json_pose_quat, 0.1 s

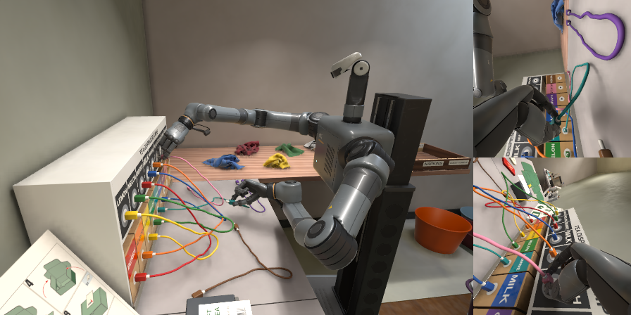R 744 -5 257, 59 9 -80, 8 98 17, 3, tips 16 33 123, 25 59 125, 6 45 63, -14 43 56. L 473 56 89, 86 27 -44, -43 85 -32, 1, tips 16 -34 123, 25 -60 124, 6 -45 64, -14 -43 56. Base. Camera 481 912 567, -1 -94 -33, -100 1 1
{"right": {"position": [0.744, -0.005, 0.257], "rotation": [0.309, 0.065, 0.947, 0.067], "gripper": 0.003, "thumb": [0.016, 0.033, 0.123], "index": [0.025, 0.059, 0.125], "middle": [0.006, 0.045, 0.063], "ring": [-0.014, 0.043, 0.056]}, "left": {"position": [0.473, 0.056, 0.089], "rotation": [0.530, -0.277, 0.801, -0.017], "gripper": 0.001, "thumb": [0.016, -0.034, 0.123], "index": [0.025, -0.060, 0.124], "middle": [0.006, -0.045, 0.064], "ring": [-0.014, -0.043, 0.056]}, "base": [0.000, 0.000, 0.000]}

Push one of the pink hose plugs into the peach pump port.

{"right": {"position": [0.751, -0.004, 0.258], "rotation": [0.309, 0.065, 0.946, 0.066], "gripper": 0.000, "thumb": [0.018, 0.041, 0.121], "index": [0.024, 0.051, 0.122], "ring": [-0.013, 0.043, 0.056]}, "left": {"position": [0.473, 0.056, 0.090], "gripper": 0.000, "thumb": [0.021, -0.051, 0.118], "index": [0.023, -0.043, 0.117], "ring": [-0.013, -0.043, 0.056]}}
